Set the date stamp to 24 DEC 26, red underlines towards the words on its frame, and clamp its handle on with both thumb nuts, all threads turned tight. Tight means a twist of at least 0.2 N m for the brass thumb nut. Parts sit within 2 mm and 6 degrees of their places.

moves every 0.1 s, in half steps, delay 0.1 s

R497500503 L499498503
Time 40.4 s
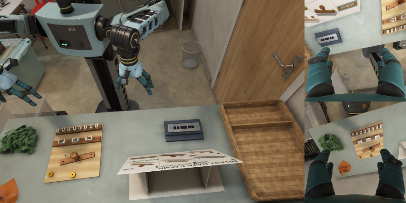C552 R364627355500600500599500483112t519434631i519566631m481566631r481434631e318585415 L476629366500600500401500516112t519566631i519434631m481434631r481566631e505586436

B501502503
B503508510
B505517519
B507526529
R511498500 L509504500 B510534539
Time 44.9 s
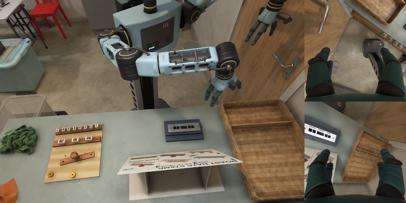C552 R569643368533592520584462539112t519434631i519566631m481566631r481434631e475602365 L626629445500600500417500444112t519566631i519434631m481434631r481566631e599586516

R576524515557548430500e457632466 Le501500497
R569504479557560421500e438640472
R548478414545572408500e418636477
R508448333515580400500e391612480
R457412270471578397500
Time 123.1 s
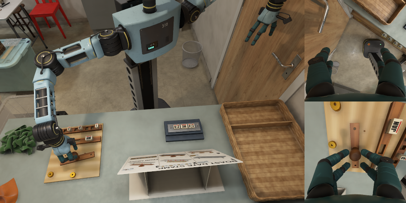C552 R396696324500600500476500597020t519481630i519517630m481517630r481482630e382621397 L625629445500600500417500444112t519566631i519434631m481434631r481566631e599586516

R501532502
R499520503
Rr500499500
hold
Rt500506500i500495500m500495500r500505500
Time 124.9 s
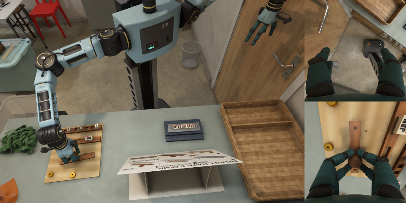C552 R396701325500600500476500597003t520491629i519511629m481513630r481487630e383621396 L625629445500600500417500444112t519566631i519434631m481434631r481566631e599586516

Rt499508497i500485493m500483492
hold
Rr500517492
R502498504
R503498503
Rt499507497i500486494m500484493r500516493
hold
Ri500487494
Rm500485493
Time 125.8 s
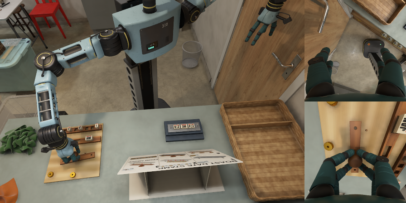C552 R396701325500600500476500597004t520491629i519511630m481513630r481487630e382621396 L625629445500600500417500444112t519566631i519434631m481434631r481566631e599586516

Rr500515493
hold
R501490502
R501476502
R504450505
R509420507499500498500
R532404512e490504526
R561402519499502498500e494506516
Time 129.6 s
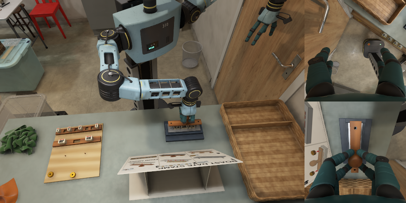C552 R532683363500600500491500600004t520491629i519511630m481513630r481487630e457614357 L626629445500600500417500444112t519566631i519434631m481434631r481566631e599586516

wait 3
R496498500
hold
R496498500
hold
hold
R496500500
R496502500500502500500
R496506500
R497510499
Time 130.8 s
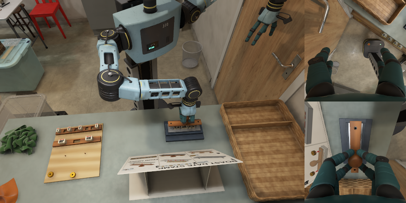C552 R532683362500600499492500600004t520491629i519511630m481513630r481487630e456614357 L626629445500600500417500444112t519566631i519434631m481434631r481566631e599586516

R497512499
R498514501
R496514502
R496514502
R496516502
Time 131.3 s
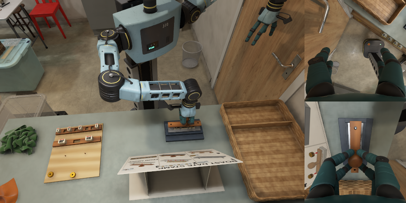C552 R532686362500600500492500600004t520491629i519511630m481513630r481487630e457616357 L626629445500600500417500444112t519566631i519434631m481434631r481566631e599586516

R498516501
R498516501
R498514501
R496514502
hold
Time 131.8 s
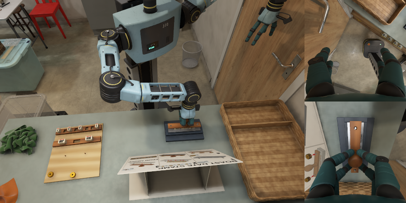C552 R532690362500600500492500600004t520491629i519511630m481513630r481487630e457617357 L626629445500600500417500444112t519566631i519434631m481434631r481566631e599586516

hold
hold
R497500499
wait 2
Rt499506497
Rt499502499i500493496m500490496r500510496
Rt499492501i500504500m500502499r500499499
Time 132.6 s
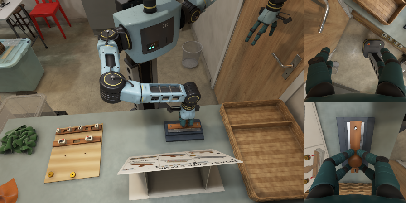C552 R532690362500600500492500600004t519490629i519511629m481513630r481486630e457618357 L626629445500600500417500444112t519566631i519434631m481434631r481566631e599586516

Rt499486502i500513502m500511501r500490501
Rt499485502i500515502m500512501r500489501
Rt500489501i500514501m500512501r500489501
Rt500496500i500506500m500505500r500495500
Ri500501500
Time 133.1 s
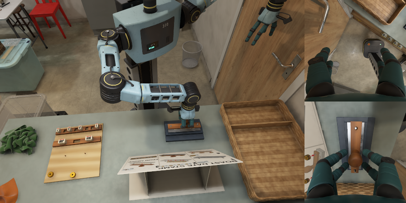C552 R532690362500600500492500600036t519474631i519526631m481526631r481475631e457618357 L626629445500600500417500444112t519566631i519434631m481434631r481566631e599586516

Rt500501500
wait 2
R496484502t500498500i500502500m500502500r500498500
R496468500
R486450497499494498500
R470442491500488500500
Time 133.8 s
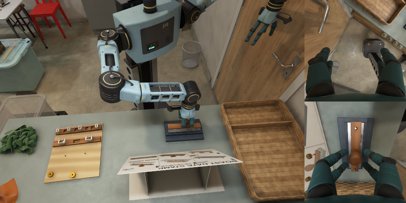C552 R531687362500600499492501600038t519473631i519527631m481527631r481473631e456616357 L626629445500600500417500444112t519566631i519434631m481434631r481566631e599586516

R436448478502476499500
R404458465502466499500
R378472455502458499500
R363480450500450500500
R356484449501446502500
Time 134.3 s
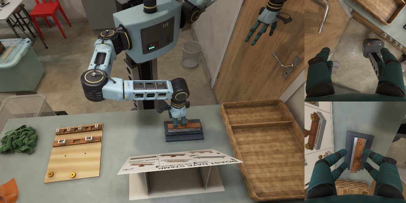C552 R514679356501600500470501595038t519473631i519527631m481527631r481473631e437613356 L626629445500600500417500444112t519566631i519434631m481434631r481566631e599586516

R354486450501440502500
R353488448501438502500
R351488449499434503500
R349488448499432503500
R349488448499430503500
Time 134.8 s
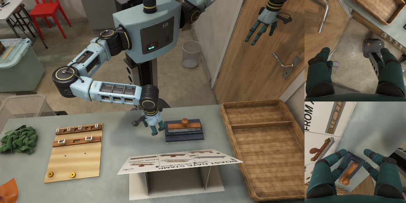C552 R486676346501600500434501575038t519473631i519527631m481527631r481473631e412614364 L625629445500600500417500444112t519566631i519434631m481434631r481566631e599586516

R349490448501428502500
R348494446501426502500
R348500446501426502500
R345504445499426503500
R345506443498426501500
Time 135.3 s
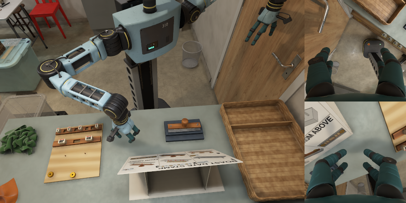C552 R458675335501600501406501535038t519473631i519527631m481527631r481473631e394617378 L625629445500600500417500444112t519566631i519434631m481434631r481566631e599586516

R345508443498426501500
R346512441498426501500e465510550
R346512441499428503500e476510539
R347514438499430503500e483510527
R347512438499432503500e492506517
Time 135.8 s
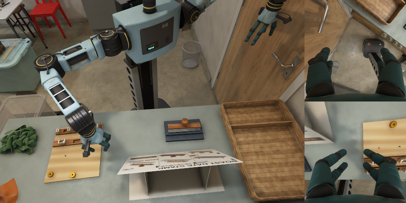C552 R428677323501600501401501487038t519473631i519527631m481527631r481473631e387618388 L625629445500600500417500444112t519566631i519434631m481434631r481566631e599586516

R347516438499434503500e501502502
R351522438498438501500e505500491
R362544442498442501500
R377570449498446501500
R407596462497450503500
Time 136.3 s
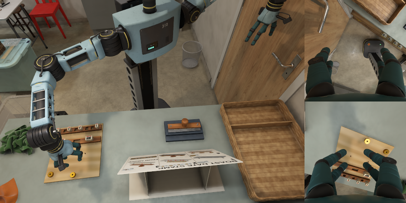C552 R401684312502600502415502448038t519473631i519527631m481527631r481473631e388619386 L625629445500600500417500444112t519566631i519434631m481434631r481566631e599586516

R436608473497456503500
R463598485497468503500
R480576494496480502500
R490546498
R496522502
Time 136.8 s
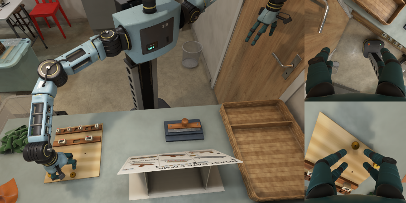C552 R392701308501600501427501431038t519473631i519527631m481527631r481473631e393620380 L625629445500600500417500444112t519566631i519434631m481434631r481566631e599586516

hold
hold
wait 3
R501498502
R503498503
hold
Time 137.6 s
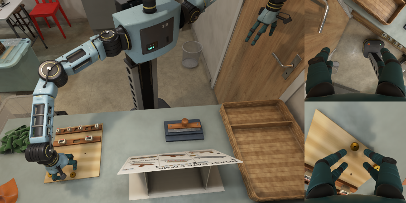C552 R392702308500600501428501431038t519473631i519527631m481527631r481473631e393620380 L625629445500600500417500444112t519566631i519434631m481434631r481566631e599586516

hold
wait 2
R501506502t500502500i500496500m500497500r500503500
R501516502t500506499i500491498m500492498r500508498
R501528502t500502500i500497500m500498500r500503500
R501538502i500502500r500499500
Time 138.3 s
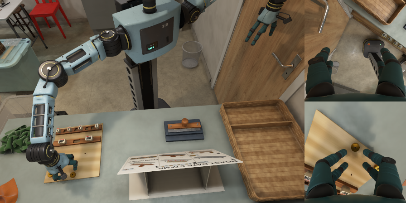C552 R393703308500600501428501431030t519476630i519522630m481523630r481477630e393620379 L625629445500600500417500444112t519566631i519434631m481434631r481566631e599586516

R498538501t500498501i500504501m500503501r500497501
R498532501
Rt500499500
R499508503
hold
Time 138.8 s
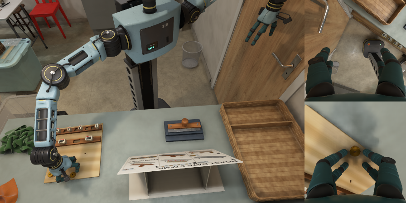C552 R393710308500600501428501431035t519475631i519525631m481525631r481475631e395622377 L625629445500600500417500444112t519566631i519434631m481434631r481566631e599586516

Rt500505500i500495500m500495500r500506500
Rt500510500i500495500m500490500r500510500
Rt500505500i500495500m500496500r500505500
Rt500505500i500495500m500495500r500505500
Ri500495500m500497500
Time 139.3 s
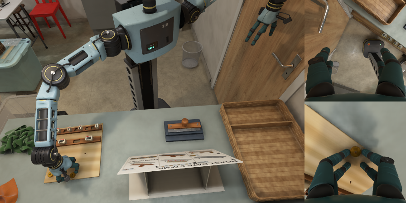C552 R393710308500600500428500431025t519481631i519522631m481519631r481482631e395622377 L625629445500600500417500444112t519566631i519434631m481434631r481566631e599586516

Ri500495500
Rt500502499i500496499m500498499r500502499
Rt500505498i500491497m500494498r500507498
Rt500508497i500486495m500490496r500511496
Rt500508497i500486495m500490496r500510496
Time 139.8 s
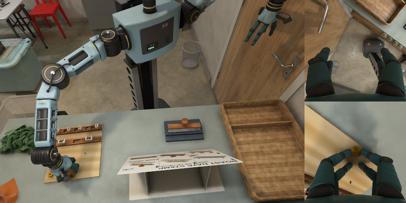C552 R393710308500600500428500431021t519483631i519520631m481512629r481489629e395622377 L625629445500600500417500444112t519566631i519434631m481434631r481566631e599586516

Rt500509497i500486495m500492497r500508497
Rm500496499
Rr500503499
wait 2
R501488502
R501470502500498500500
R500440500500490500500i500487496m500498499r500501499
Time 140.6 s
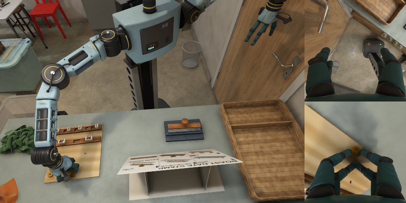C552 R393709308500600501428501431020t519484631i519520631m481507628r481494627e395621377 L625629445500600500417500444112t519566631i519434631m481434631r481566631e599586516

R498412501500482500500
R506386504500470500500m500499499
R517374510500460500500t500508498r500502500
R544378520500452500500i500487496
R568396531501448502500
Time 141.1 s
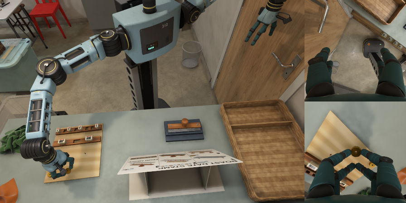C552 R395689309500600500443500418020t519484631i519520631m481508627r481493628e389619384 L625629445500600500417500444112t519566631i519434631m481434631r481566631e599586516

R595424544501442502500
R616450550501438502500t500506498i500489497m500500501r500499500
R629468555502434499500i500490497m500501501r500498500e493506509 Le500498500
R635480559502432499500t500505498i500491497m500502501
R637484560502428499500t500504499i500492498m500502501r500498501
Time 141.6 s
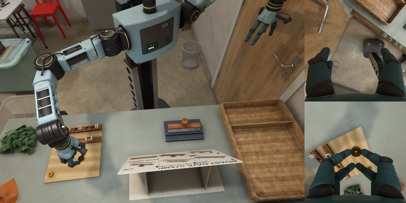C552 R416678317499600500480499402020t519484631i519520631m481509628r481492628e387619388 L625629445500600500417500444112t519566631i519434631m481434631r481566631e599586516

R639488559502426499500m500502501r500498501
R642488561502424499500t500505498i500491497m500501500r500499500
R644490560504424498500i500492498
R644492560504424498500r500499500
R644496560503424497500t500506498i500490497m500499500r500501500
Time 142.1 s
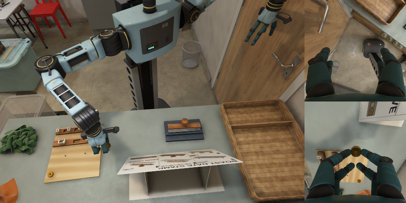C552 R444676328498600500529500404021t519484631i519520631m481510629r481491628e390617382 L625629445500600500417500444112t519566631i519434631m481434631r481566631e599586516

R646502561501424497500t500507498i500487496m500496499r500504499
R647506563501424497500t500508497i500486495m500495498r500505498
R648508564502426499500e579482431 Le500500500
R649510566502428499500i500488496m500499499r500501499
R649510566502432499500t500506498i500489496
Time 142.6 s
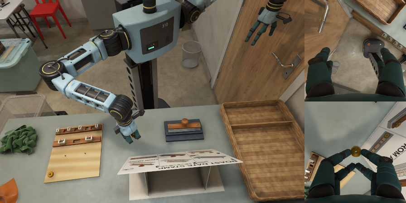C552 R469677338499600500568501426020t519484631i519520631m481507628r481494627e399616373 L625629445500600500417500444112t519566631i519434631m481434631r481566631e599586516

R649512566501434497500m500501500r500500501
R649512566501436497500
R647514567501440497500t500507498i500488496m500499500r500501500e626492449
R640522566501446497500r500502499e628492459
R625532561501454497500e624504470
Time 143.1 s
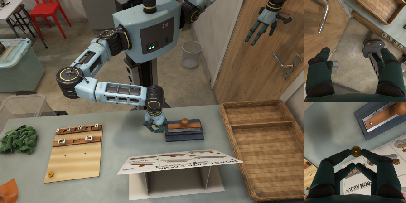C552 R500679351499600499594501465020t519484631i519520631m481508628r481493628e426613359 L626629445500600500417500444112t519566631i519434631m481434631r481566631e599586516

R594548546501464497500r500501500e599516481
R562558532501474497500i500489497r500499500e570526489
R532562519t500506498i500490497m500501500e544524496
R513554510
R504536505r500499500
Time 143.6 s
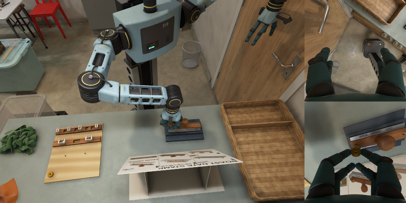C552 R514690357499600500598501481020t519484631i519520631m481508628r481493628e440616356 L626629445500600500417500444112t519566631i519434631m481434631r481566631e599586516

R499518503
Ri500489497m500499500r500501500
Rt500507498
Ri500488496r500502499
hold
Rt500506498i500489497r500500499
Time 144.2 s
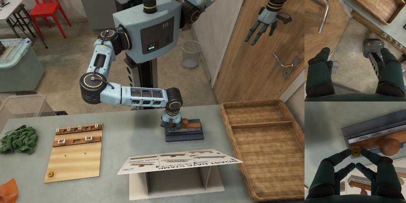C552 R514692357500600500598500481020t519484631i519520631m481508628r481493628e440617356 L626629445500600500417500444112t519566631i519434631m481434631r481566631e599586516

Ri500490497m500501500r500499500
Rt500505498
R496500500r500499501
Rt500506498
Rt500507498i500488496m500498499r500502500
Rt500508498i500487496m500497499r500503499
hold
Rt500507498r500501499
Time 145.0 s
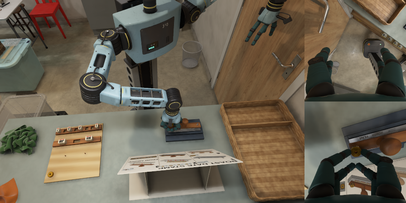C552 R513692357500600500598500481020t519484631i519520631m481508628r481493628e440617356 L626629445500600500417500444112t519566631i519434631m481434631r481566631e599586516

Rt500506498i500489497m500500501r500499500
Rt500505498i500491497m500502501r500498501
R496502502t500504498i500492497m500503501r500497501
R496506502t500504499i500493498m500503501r500497501
R496510502
R496512500t500507498i500489497m500498499r500503499
R496512502t500508497i500488496m500496498
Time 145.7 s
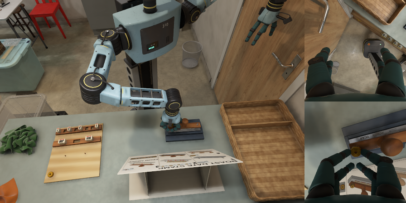C552 R513693357500600500598500481021t519483631i519520631m481510629r481490629e440618356 L626629445500600500417500444112t519566631i519434631m481434631r481566631e599586516

R498512501m500497499
R498512501t500506498i500490497m500499500r500501500
R498510501m500501500
Rr500499500
Ri500491497m500501500
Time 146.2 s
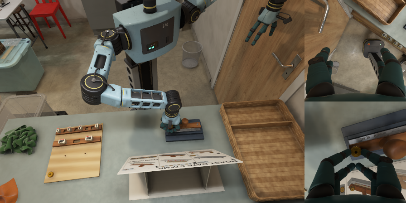C552 R513696357499600500598500481020t519484631i519520631m481508628r481493628e440618356 L626629445500600500417500444112t519566631i519434631m481434631r481566631e599586516

Rt500505498
Rt500506498i500490497
Ri500489497m500499500r500501500
Rt500508498i500487496m500497499r500503499
R494500502500524500500
R487500506500566500500
R482500510500608500500t500507498i500488497m500499500r500501500
R480502515500636500500t500506498i500490497m500501500r500499500
